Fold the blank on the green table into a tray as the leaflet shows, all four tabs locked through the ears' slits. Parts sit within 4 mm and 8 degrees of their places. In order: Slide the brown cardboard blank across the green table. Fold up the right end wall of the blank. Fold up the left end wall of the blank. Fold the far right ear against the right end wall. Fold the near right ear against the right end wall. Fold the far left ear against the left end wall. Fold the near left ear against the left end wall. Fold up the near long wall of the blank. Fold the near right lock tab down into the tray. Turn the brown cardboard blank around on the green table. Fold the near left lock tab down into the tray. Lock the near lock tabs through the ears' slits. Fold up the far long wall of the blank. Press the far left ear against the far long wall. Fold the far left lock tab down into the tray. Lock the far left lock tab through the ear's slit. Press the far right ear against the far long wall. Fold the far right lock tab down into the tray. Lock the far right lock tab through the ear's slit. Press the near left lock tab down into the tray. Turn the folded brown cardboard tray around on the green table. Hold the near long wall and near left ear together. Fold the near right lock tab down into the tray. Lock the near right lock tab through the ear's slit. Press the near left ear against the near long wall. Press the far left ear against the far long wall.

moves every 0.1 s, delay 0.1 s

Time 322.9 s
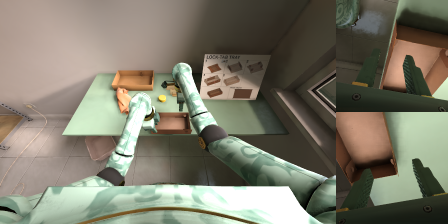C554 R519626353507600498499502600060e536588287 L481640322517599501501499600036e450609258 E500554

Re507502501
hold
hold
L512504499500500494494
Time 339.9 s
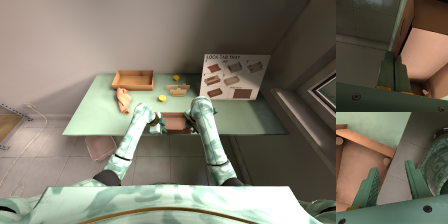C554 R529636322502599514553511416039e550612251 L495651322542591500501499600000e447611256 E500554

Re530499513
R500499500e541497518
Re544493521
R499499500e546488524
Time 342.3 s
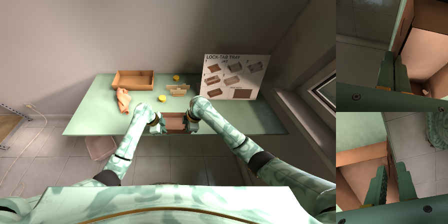C554 R525645323489599501498501400016e579602269 L495651322542591500501499600000e447611256 E500554

hold
hold
R500499500501500500491
hold
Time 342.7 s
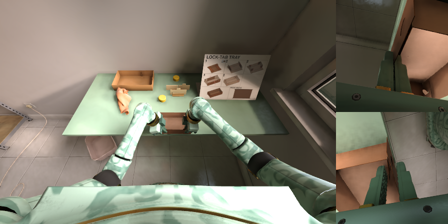C554 R525646323489599502498502400014e579603269 L495651322542591500501499600000e447611256 E500554

hold
hold
R500500499500500499495
hold
hold
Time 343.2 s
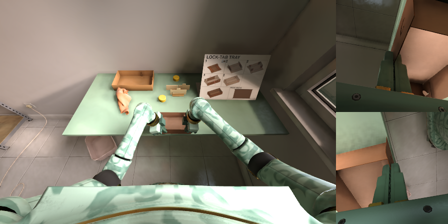C554 R525646323490599502498502400000e579603269 L495651322542591500501499600000e447611256 E500554

hold
R500499500500500500514
hold
hold
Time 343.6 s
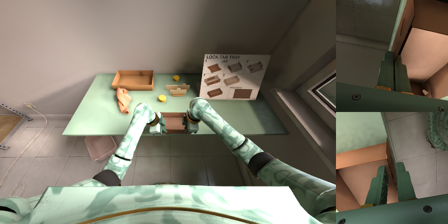C554 R525646323490599502499502400014e579603269 L495651322542591500501499600000e447611256 E500554

R500500500
hold
R500501500
R500503500
R500507500
R500510499
R500510499
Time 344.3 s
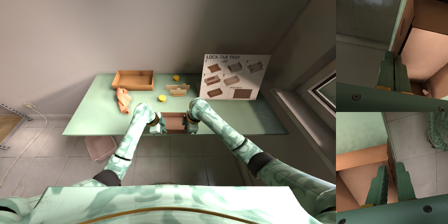C554 R525648323490599502499502400014e578603268 L495651322542591500501499600000e447611256 E500554

R500509500
R499508500
R500506500
R500498499e498502498
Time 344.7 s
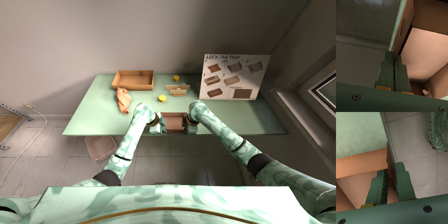C554 R525652323490599502499502400014e578604268 L495651322542591500501499600000e447611256 E500554

R500489499500501500514
R500479499
R501473500500500500511
R500472499
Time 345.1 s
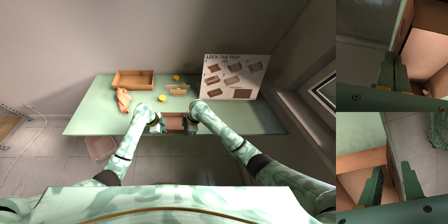C554 R525648323490599502498502400028e578604268 L495651322542591500501499600000e447611256 E500554

R499476499
R499486499
R500495500
hold
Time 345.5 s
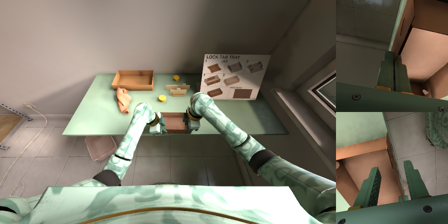C554 R525638323490599502498502400036e580601271 L495651322542591500501499600000e447611256 E500554

hold
R494500500 L500500499500500500512
R488499500500500499497 L500500499500500500520
R486499499
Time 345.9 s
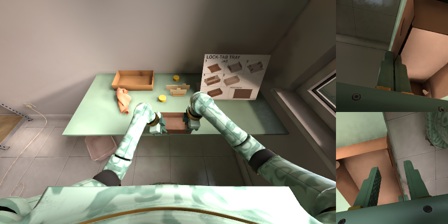C554 R524638323490599502498502400036e579601271 L495651322542591500501499600004e447611256 E500554

R486500499e487502502 L499496500500500500506
R486500500e486502502 L493478499501501500500
R485499500 L485461499502502501505
R486500500 L473465497504507504500
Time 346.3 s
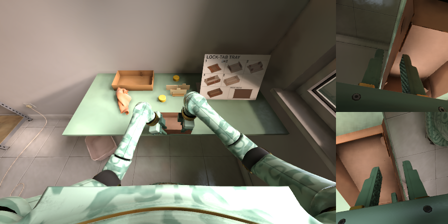C554 R518638323491600502498502400033e574602273 L494647322542591501502498600026e446611256 E500554

R487502500500500499495 L465478496507511507504
R488505500 L464489496508513509500e480502498
R489507499 L467494496508514510500e482501497
R492508499 L476498497509514510500
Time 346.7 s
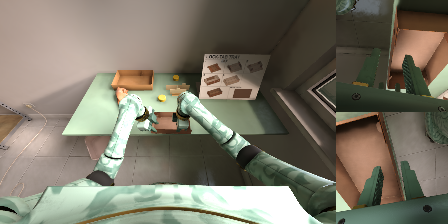C554 R512639323492600502498502400028e569602274 L481636321534594504515490598035e440611256 E500554

R494508500500500500497 L486500497509513511500
R495509500 L492502497509512511500
R496509500 L494502498509512511504
R497508499 L494502499508512511500
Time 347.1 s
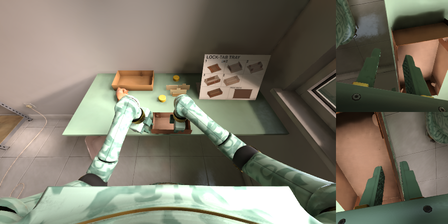C554 R510643324492600502498502400025e566602274 L474636320521597511536481591035e434612254 E500554

R498506500501500501497 L494501499508512511504
R498506500 L494501499509513511500
R498506500500500500500 L495501498509513510500
R498505500 L495501498509512510500
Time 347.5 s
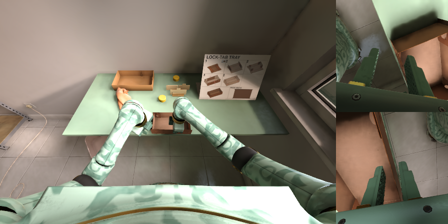C554 R509647323491600502498502400022e566603273 L471637320508597521556478580041e429611254 E500554

R498504500 L495501499509512510500
R499504500 L495501499509512511500
R499504500500500500486 L495500499509512511503
R499502500 L495500499509512510500
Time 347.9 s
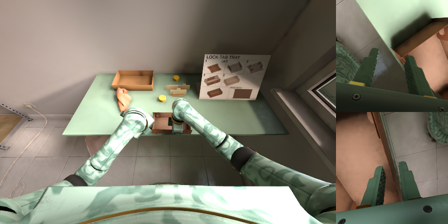C554 R508649324492600502498502400022e565603273 L469637319498594533572478566041e422610254 E500554

R499500500500500500479 L495500499509512510500
L495500499509512511500
L496500499509512511500
L496500499509512510500
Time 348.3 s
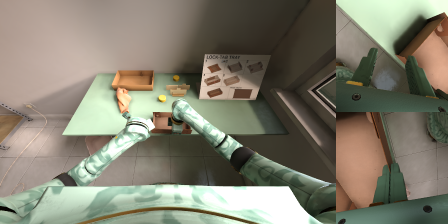C554 R507649324492600502498502400000e565603273 L467637319491588546586483548044e415608254 E500554

L496500499509513510504
L496500499509512510500
L496499499509512511500
L496499499508512511500
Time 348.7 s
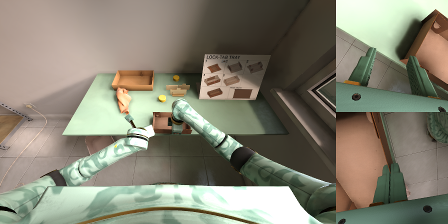C554 R507649324492600502498502400000e565603273 L466637319488580559595491530048e408605255 E500554

L497499499508512510500
L497500499509512510500
L497500499509512510503
hold
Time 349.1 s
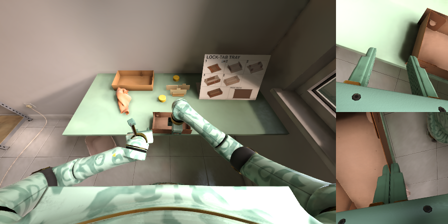C554 R507649324492600502498502400000e565603273 L464637318488569571599504512048e402602257 E500554

L499499499502502502500
L500499500
hold
hold
